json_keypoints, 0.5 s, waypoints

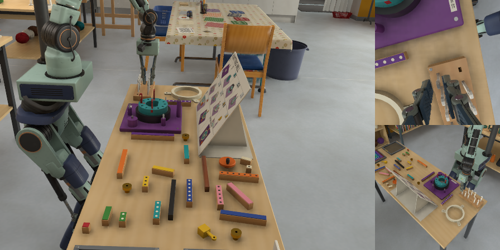R 339 195 99, 0 -1 -100, -100 0 0, 20. Base. Camera 488 -1375 686, 2 89 -46, 100 0 4
{"arm": {"points": [339.5, 196.1, 219.1, 359.1, 194.8, 99.0, 319.1, 194.9, 99.2]}, "base": [0.0, 0.0, 0.000]}

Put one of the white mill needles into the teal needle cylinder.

{"arm": {"points": [338.2, 195.0, 207.1, 358.1, 194.7, 87.1, 318.1, 194.8, 87.1]}, "base": [-0.1, -0.2, 0.000]}
